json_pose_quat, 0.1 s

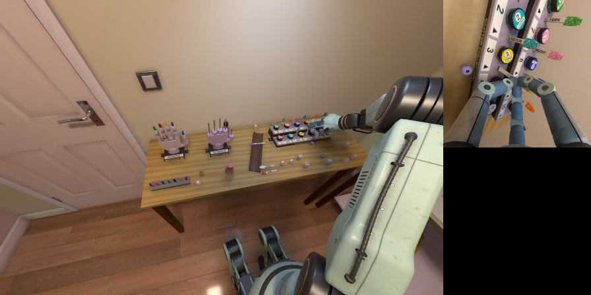R 495 -424 767, 69 13 -72, 72 -24 65, 0, tips 0 -8 147, 7 4 147, -7 3 148. Base. Camera 83 187 1301, 61 -19 -77, -30 -95 0
{"arm": {"position": [0.495, -0.424, 0.767], "rotation": [0.181, 0.715, 0.589, 0.331], "gripper": 0.000, "thumb": [0.000, -0.008, 0.147], "index": [0.007, 0.004, 0.147], "middle": [-0.007, 0.003, 0.148]}, "base": [0.000, 0.000, 0.000]}

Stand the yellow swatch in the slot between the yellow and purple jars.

{"arm": {"position": [0.496, -0.425, 0.763], "rotation": [0.182, 0.719, 0.583, 0.332], "thumb": [0.000, -0.003, 0.145], "index": [0.001, 0.001, 0.144], "middle": [0.000, 0.000, 0.144]}}
